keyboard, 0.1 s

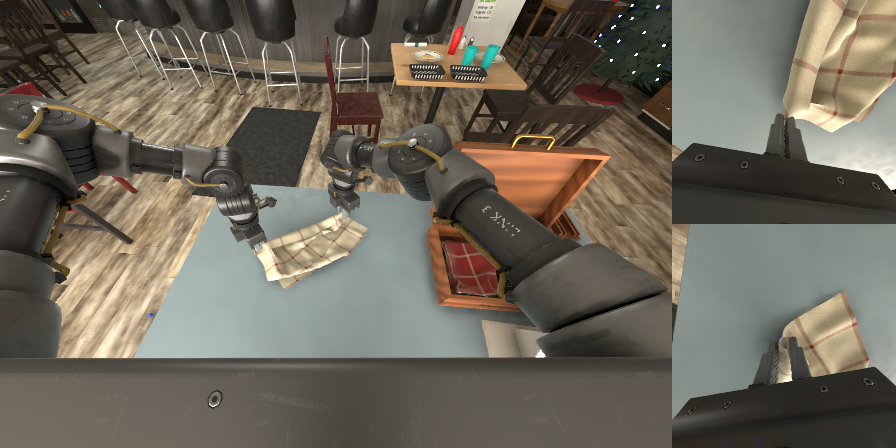R 25 628 493, 0 100 -1, 59 -1 -80, 16. L -242 602 347, -4 100 -3, 60 0 -80, 3. Base. Head 0 54. Camera 663, 0 81 58, 100 0 0

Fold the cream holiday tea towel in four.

R> r1 x4
